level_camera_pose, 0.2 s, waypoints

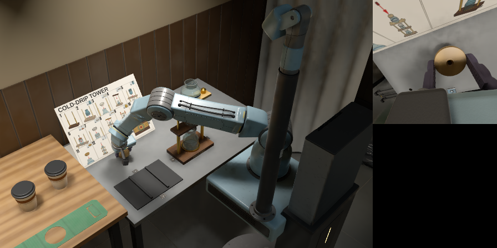R -312 1243 1310, -20 94 27, 81 0 59, 54. Base. Camera 1285, 0 63 78, 100 0 0
R422811577480594527581500559054 B500500500

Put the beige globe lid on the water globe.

R428799579480594527580500560045
